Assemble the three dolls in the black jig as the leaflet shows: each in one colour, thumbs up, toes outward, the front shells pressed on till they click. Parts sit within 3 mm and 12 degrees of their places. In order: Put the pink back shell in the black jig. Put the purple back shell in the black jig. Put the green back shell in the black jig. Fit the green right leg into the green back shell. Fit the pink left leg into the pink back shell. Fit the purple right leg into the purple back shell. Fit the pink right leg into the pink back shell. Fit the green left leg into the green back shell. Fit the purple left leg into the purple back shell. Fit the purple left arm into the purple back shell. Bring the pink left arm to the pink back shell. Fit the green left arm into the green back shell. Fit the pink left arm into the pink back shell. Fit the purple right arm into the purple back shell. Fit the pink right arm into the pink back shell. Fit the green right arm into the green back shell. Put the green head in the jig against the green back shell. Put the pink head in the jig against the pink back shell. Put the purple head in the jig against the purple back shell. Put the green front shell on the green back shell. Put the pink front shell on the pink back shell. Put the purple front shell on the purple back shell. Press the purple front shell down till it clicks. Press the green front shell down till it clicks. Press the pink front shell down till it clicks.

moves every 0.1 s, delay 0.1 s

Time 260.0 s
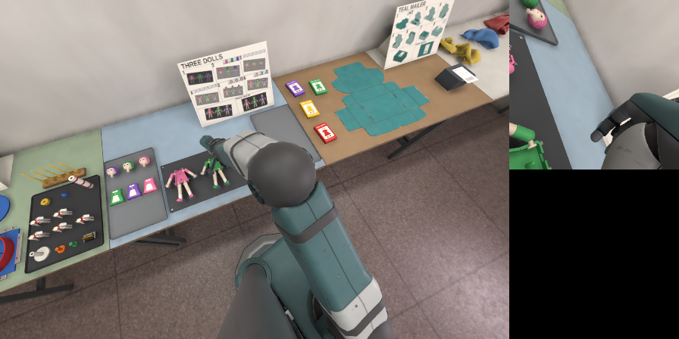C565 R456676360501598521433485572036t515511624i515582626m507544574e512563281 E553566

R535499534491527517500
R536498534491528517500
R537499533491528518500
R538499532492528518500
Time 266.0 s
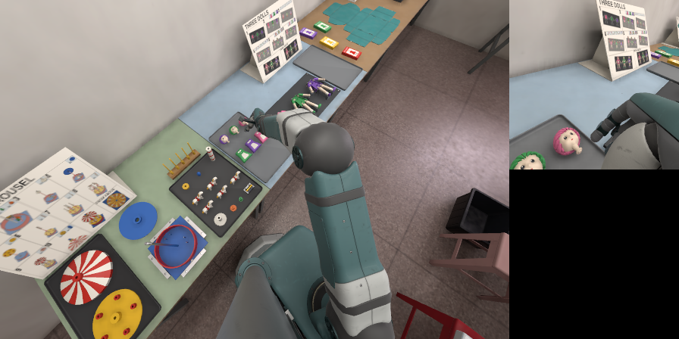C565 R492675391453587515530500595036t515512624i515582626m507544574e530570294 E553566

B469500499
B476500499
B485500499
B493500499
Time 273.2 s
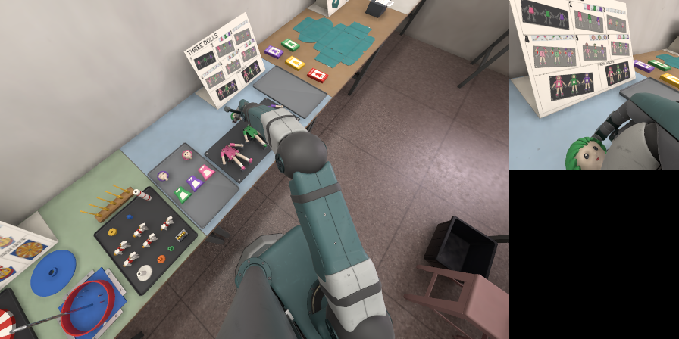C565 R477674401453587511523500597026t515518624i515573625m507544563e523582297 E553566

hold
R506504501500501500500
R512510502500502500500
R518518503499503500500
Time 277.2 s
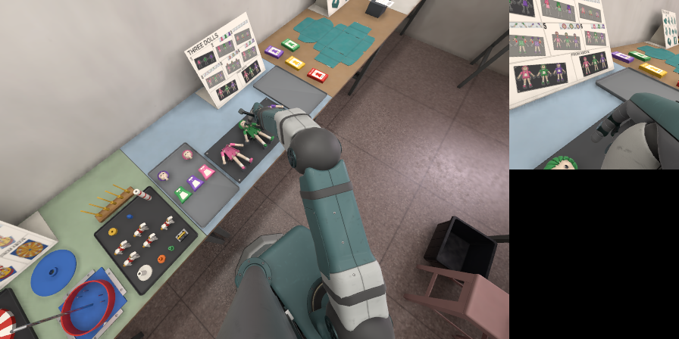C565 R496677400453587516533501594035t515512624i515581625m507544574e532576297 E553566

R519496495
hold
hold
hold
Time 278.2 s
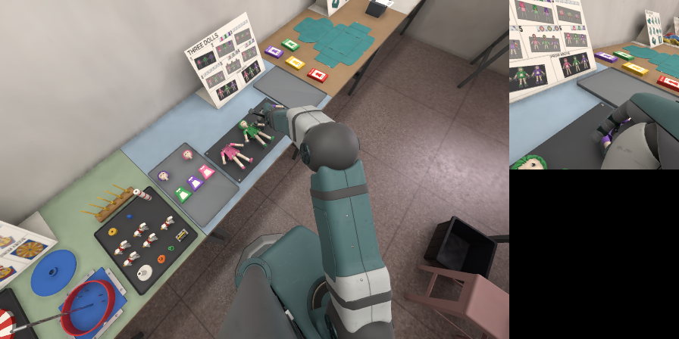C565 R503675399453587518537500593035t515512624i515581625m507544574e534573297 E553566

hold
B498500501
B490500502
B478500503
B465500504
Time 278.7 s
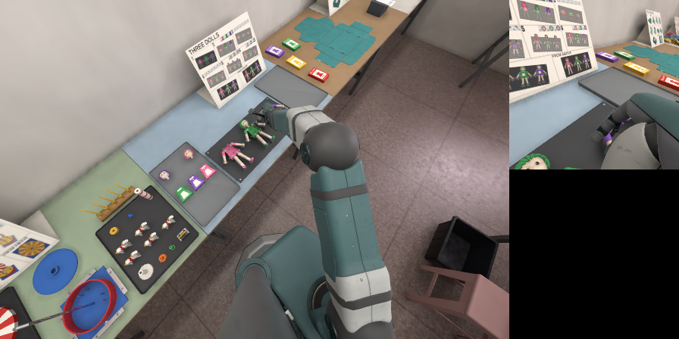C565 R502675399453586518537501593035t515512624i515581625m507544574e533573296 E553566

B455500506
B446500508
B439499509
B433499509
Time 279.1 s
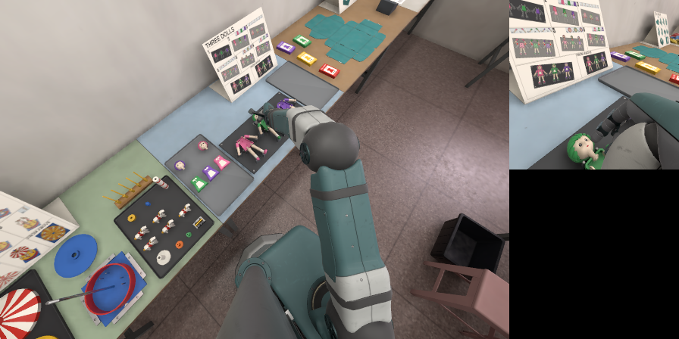C565 R502675399453586518537500593035t515512624i515581625m507544574e533573296 E553566

B430499509
B429500508
B431500509
B435500509
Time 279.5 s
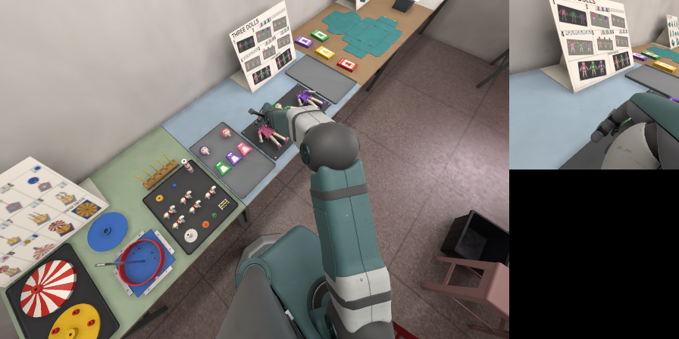C565 R503675399453587518537500593035t515512624i515581625m507544574e534573297 E553566

B440499509
B448500507
R501500500 B457500505
B468500504
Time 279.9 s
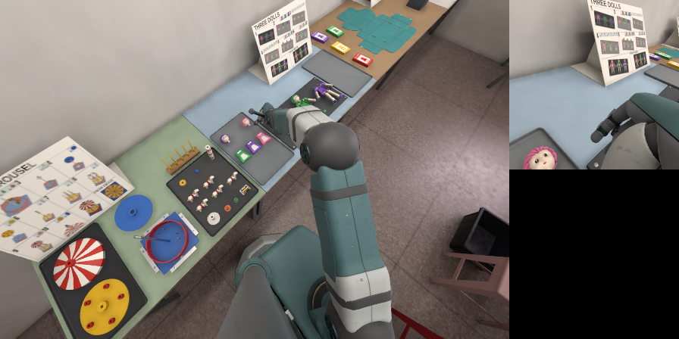C565 R503675399453587518537500593035t515512624i515581625m507544574e534573297 E553566

B480500504
hold
hold
hold
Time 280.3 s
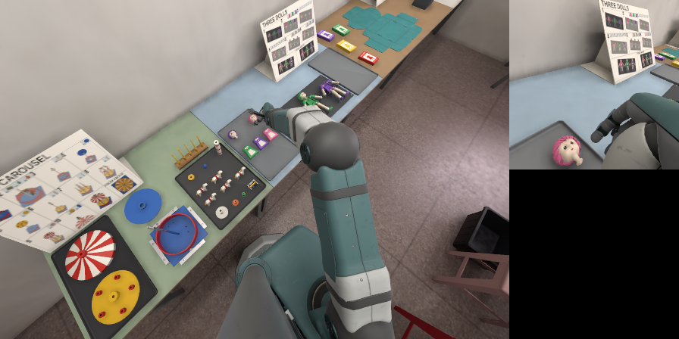C565 R503675399453587518537500593035t515512624i515581625m507544574e534573297 E553566

hold
hold
hold
R500500501t500499500i500501500
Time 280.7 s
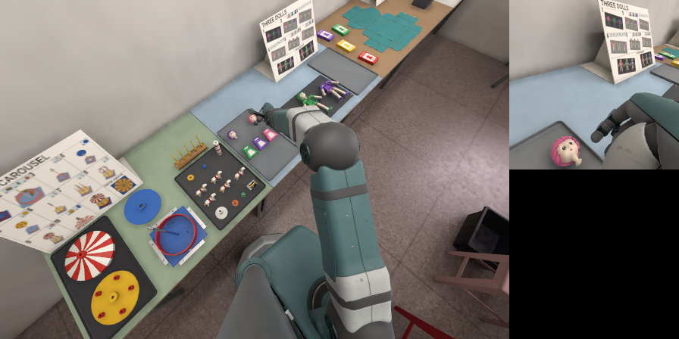C565 R503675399453587518537500593035t515512624i515581625m507544574e534573297 E553566

R497502506
R494505514
R490510524500499500500i500501500
R486514531
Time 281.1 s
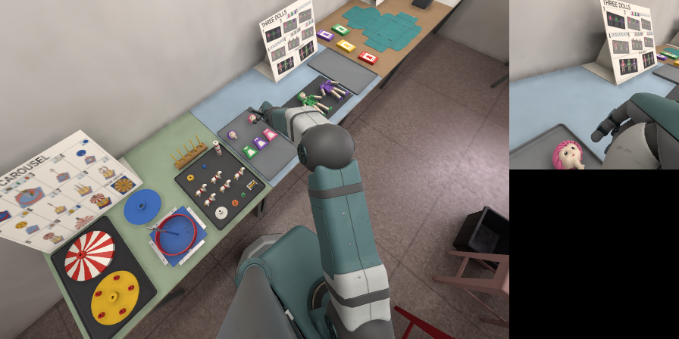C565 R500677405453587518536500593036t515512624i515582625m507544574e533579299 E553566

R487517528501499500500
R491519520
R496520510
R499521503
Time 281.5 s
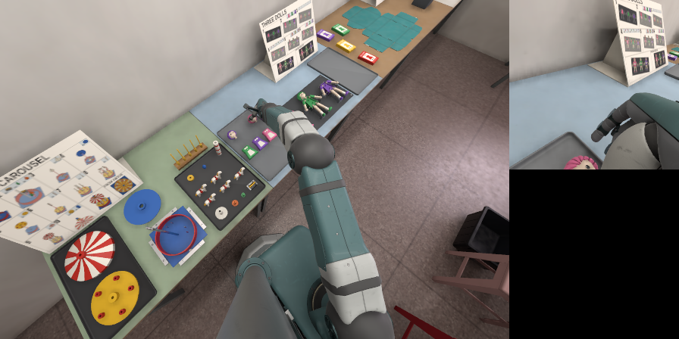C565 R496684413453586517535500594037t515511624i515582625m507544574e531594303 E553566

R501520500
R501518500
R501512500
R500508500500500500500
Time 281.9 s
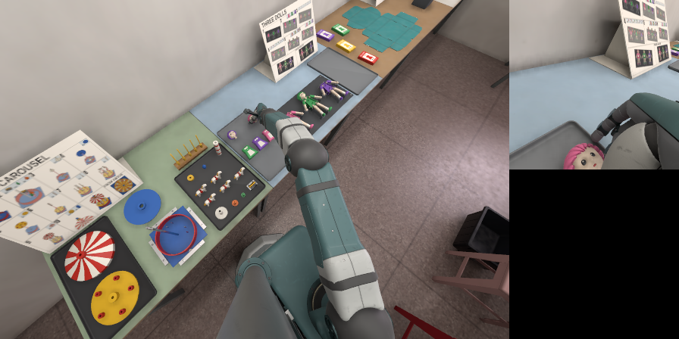C565 R496692413453586518535500594037t515511624i515582625m507544574e531600304 E553566

R500503500
hold
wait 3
R500500499
R499500499
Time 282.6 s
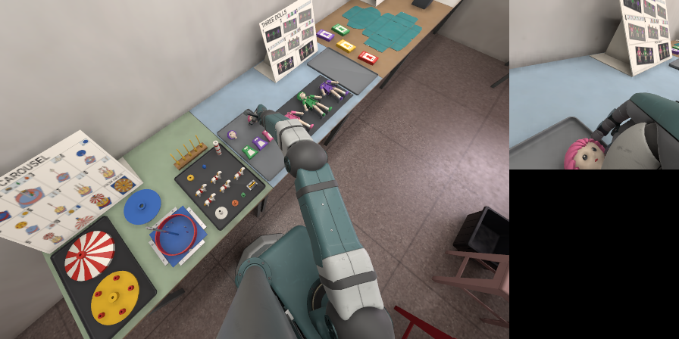C565 R496693413453586518535500594037t515511624i515582625m507544574e531600304 E553566

hold
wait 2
Rt500505500i500495500
hold
Ri500495500
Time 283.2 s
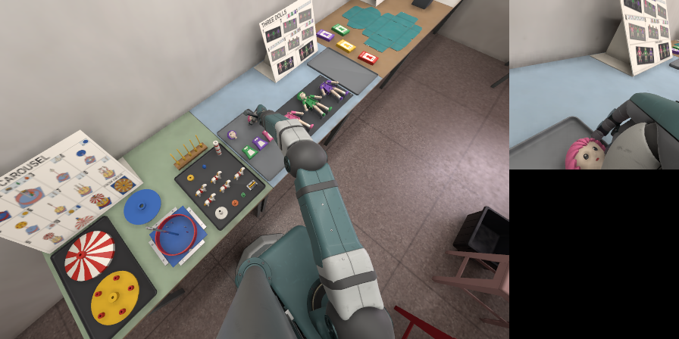C565 R496693413453586518535500594033t515513625i515580625m507544574e531600304 E553566

Rt500504500i500495500
Rt500504500i500495500
Ri500495500
Ri501497500
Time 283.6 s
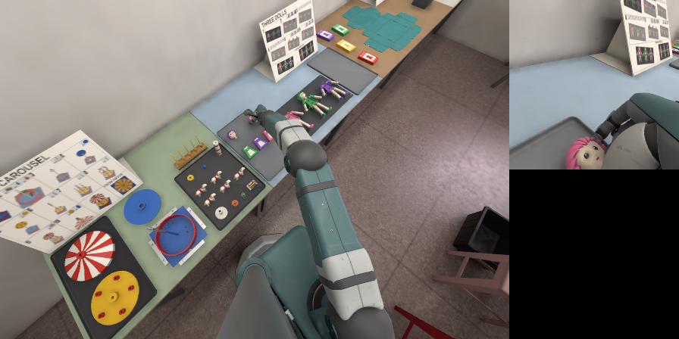C565 R496693413453586518535500594027t515517625i515575626m507544574e531600304 E553566

Rt500506499i501494499m500500498
Rt500511498i501490498m500500497
Rt501510498m500500497
Rt501511498i501489498m500500497
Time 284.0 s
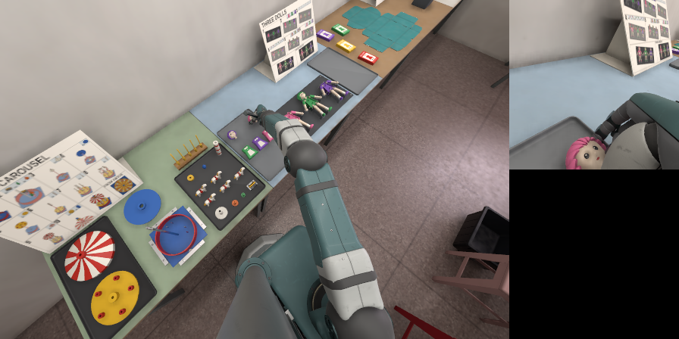C565 R496693413453586518535500594026t515518624i515574625m507544572e531600304 E553566

Rm500500497
R500498500m500500497
R500495500m500500497
R500488500
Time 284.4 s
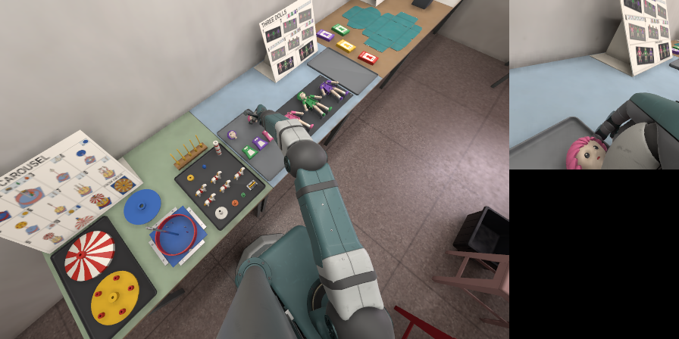C565 R496692413453586518535500594025t515518624i515574625m507544569e531600304 E553566

R501478499m500500497
R504471494
R508469485m500500497
R513472474500501500500
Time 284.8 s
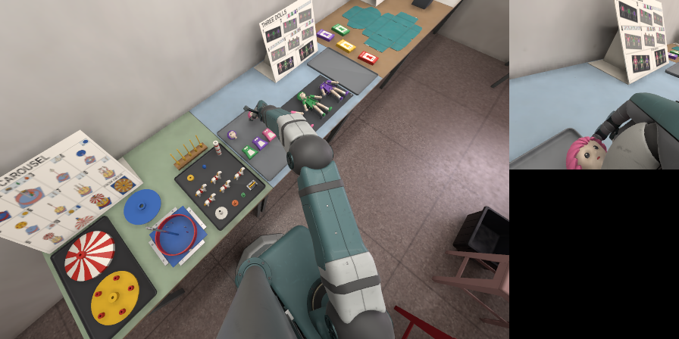C565 R498682411453586518535500594025t515518624i515574625m507544565e531589302 E553566

R519478463500502500500
R519485462499502500500m500501499
R515490469
R509495481
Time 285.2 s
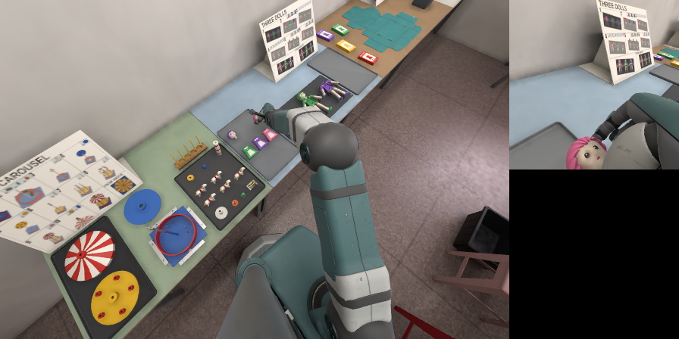C565 R505675397453586519538500593026t515518624i515574625m507545563e534572296 E553566

hold
R500500498
hold
hold
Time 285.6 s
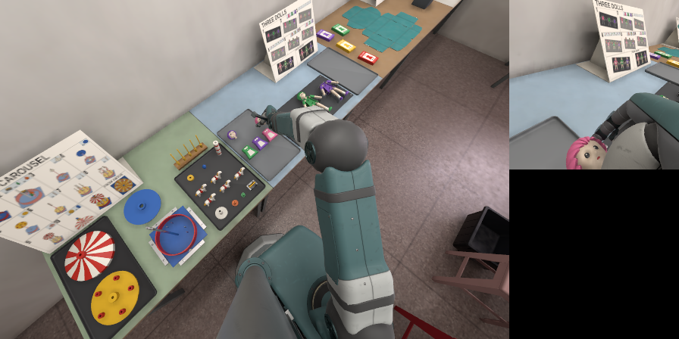C565 R506674395453586519538500593026t515518624i515574625m507545563e535570295 E553566

hold
B501500500
B508500502
B522500506
B538500510
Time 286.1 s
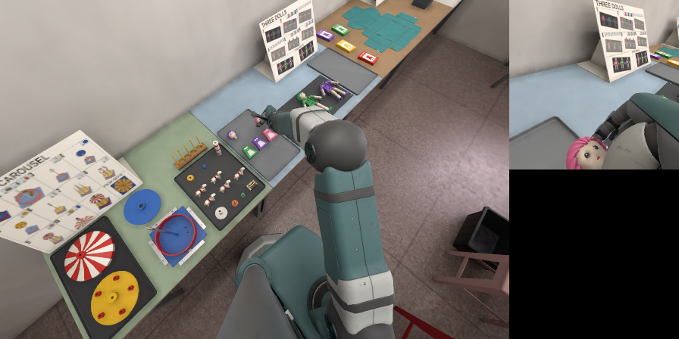C565 R506674395454587519538500593026t515518624i515574625m507545563e537570296 E553566

B550501512
B558501514
B561501515
B558501514
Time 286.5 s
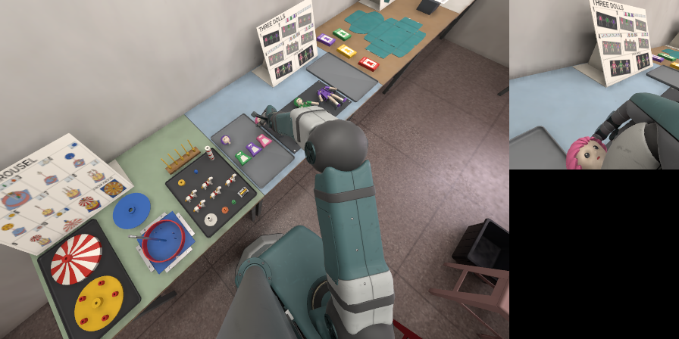C565 R506674395454587519538500593026t515518624i515574625m507545563e537570297 E553566

B550500513
R499499499 B539500509
B523500506
hold
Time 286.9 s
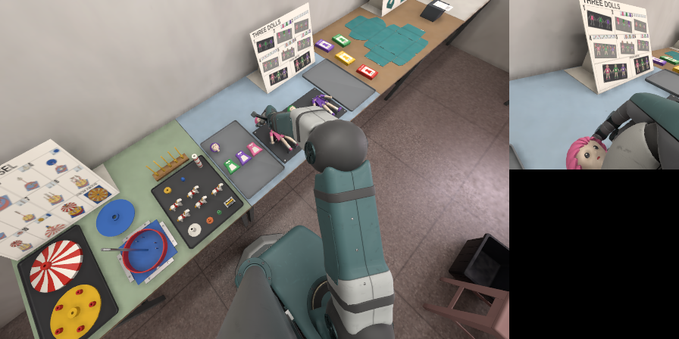C565 R505674395453586519538500593026t515518624i515574625m507545563e535570295 E553566

hold
hold
hold
hold
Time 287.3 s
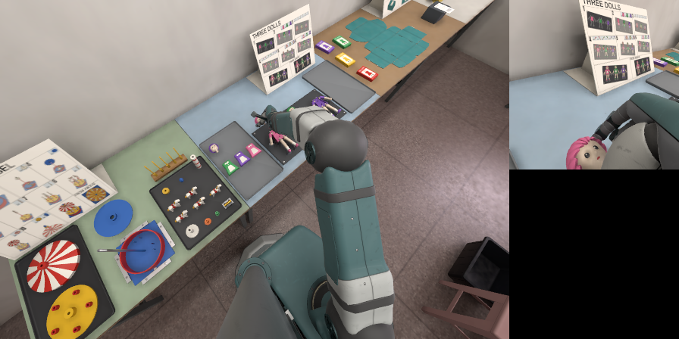C565 R506674395453587519538500593026t515518624i515574625m507545563e535570295 E553566

hold
R508503502500501500500
R517509505500502499500
R526516507500503499500
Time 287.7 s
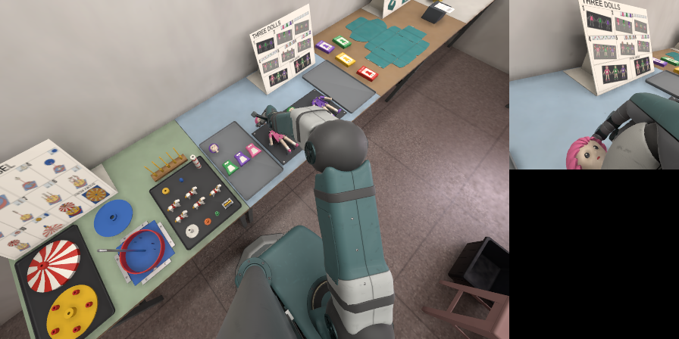C565 R507675396454587519538500593026t515518624i515574625m507545563e535570295 E553566

R529520507500504499500
R523523506
R513524503500502500500
R505520501
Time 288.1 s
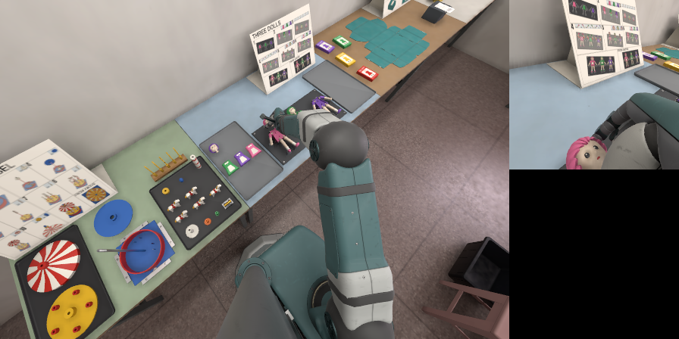C565 R517684398456587521542500591026t515518624i515574625m507545563e539577299 E553566

R502513500
R502507500
hold
hold
